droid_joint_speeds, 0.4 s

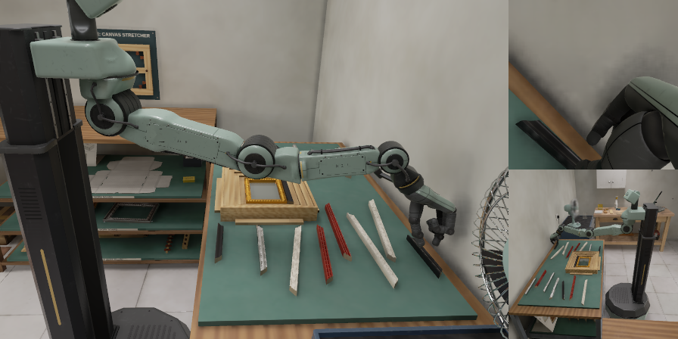R joints 12 71 31 -3 -61 -18, 933 -188 71, 4 -26 -97, 100 4 3, 11, tips 19 35 149, 21 77 150, 8 52 90, -13 48 79. Torso joints 481. Base. Camera 404 -972 614, 6 91 -40, 100 -5 4

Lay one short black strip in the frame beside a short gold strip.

[0.00, -0.06, -0.06, -0.01, 0.14, 0.04, 0.91, 0.000, 0.000, 0.000, 0.000, 0.000, 0.000, 0.000, 0.000, 0.000, 0.000, 0.000, 0.000, 0.000, 0.000, 0.000, 0.000]
